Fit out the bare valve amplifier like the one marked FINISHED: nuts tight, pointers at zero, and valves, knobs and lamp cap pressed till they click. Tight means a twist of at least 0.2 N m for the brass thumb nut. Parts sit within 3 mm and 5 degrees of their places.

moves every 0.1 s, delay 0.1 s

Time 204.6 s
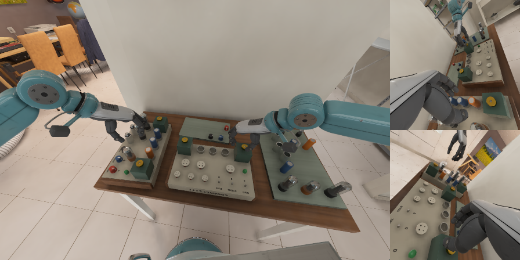C547 R540599329500600499418500557037t515521624i521573625m504573626e622544280 L445584326499600500415500447044t515483624i521423625m504423625e378558265 E494547

R478524540501516500500
R478528539501515500500
R478530539501515500500
R479530538501515500500
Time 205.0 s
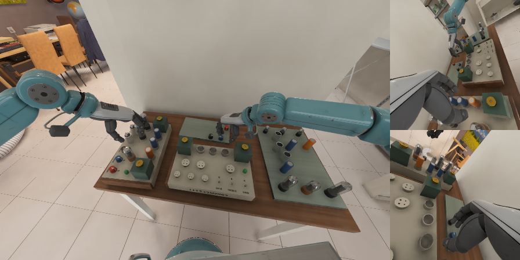C547 R530608346500600499433500574037t515521624i521573625m504573626e610550294 L445584326499600500415500447044t515483624i521423625m504423625e378558265 E494547

R480529536501514500500
R482527533501513499500e465515519
R486522525501510499500e472510514
R491515517501507500500
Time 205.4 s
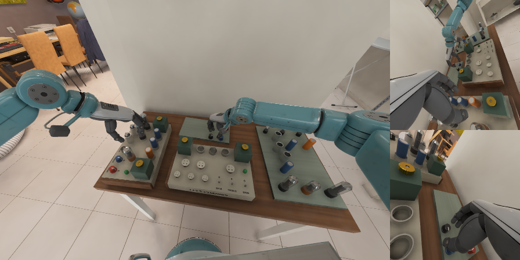C547 R521620362500600499451501587037t515521624i521573625m504573626e592557304 L445584325499600500415500447044t515483624i521423625m504423625e378558265 E494547

R496508508
hold
hold
hold
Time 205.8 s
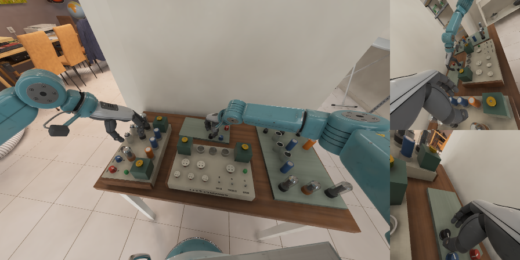C547 R519623366500600500455500589037t515521624i521573625m504573626e590559305 L445584325499600500415500447044t515483624i521423625m504423625e378558265 E494547

R500503500
R500507500t500503500i500498500m500497500
R500512500t500505500i500496500m500494500
R500515500t500505500i500496500
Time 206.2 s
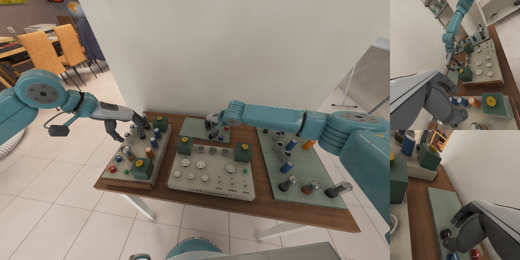C547 R519624366500600500455500589037t515521624i521573625m504573626e590559305 L445584325500600500415500447044t515483624i521423625m504423625e378558265 E494547

R500513500t500505500i500496500m500494500
R500508500t500504500i500496500m500494500
R500504500t500504500i500496500m500494500
Rt500504500i500495500m500494500
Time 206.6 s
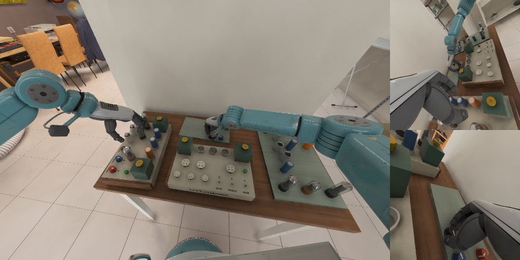C547 R519629366500600500455500589024t516527624i521568625m504565626e589562305 L445584325500600500415500447044t515483624i521423625m504423625e378558265 E494547

Rt500504500i500496500m500494500
Rt499499500i500495500m500499499
Ri500495500
Rt500503499i500499500m501497499
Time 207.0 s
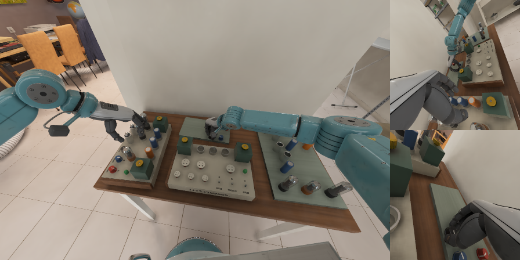C547 R519630366500600500455500589019t515528625i521562626m504561626e589562305 L445584325500600500415500447044t515483624i521423625m504423625e378558265 E494547

Rt501510498i500498499m501495499
Rt501515497i500496498m500494499
R500497498500499500500i500494498
R500493495500496500500m500494498
